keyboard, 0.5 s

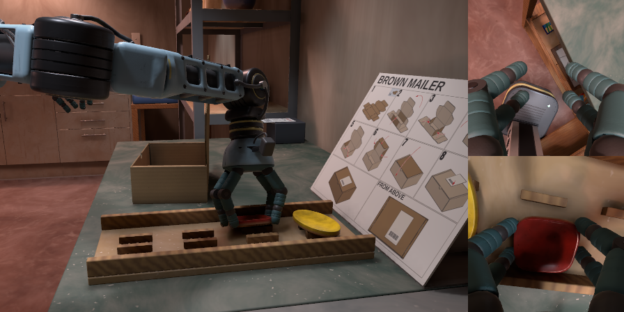R 28 270 665, 5 95 -32, -93 -8 -36, 58, tips 19 -36 130, 19 38 131, -19 40 131, -19 -43 131. L -476 151 1277, 27 95 15, 92 -21 -33, 39, tips 18 28 131, 19 -27 131, -19 -28 131, -19 28 131. Base. Camera 306, 0 24 97, 100 0 0

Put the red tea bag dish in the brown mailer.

R> a24 r66 w9 i2 e11 l1 x15
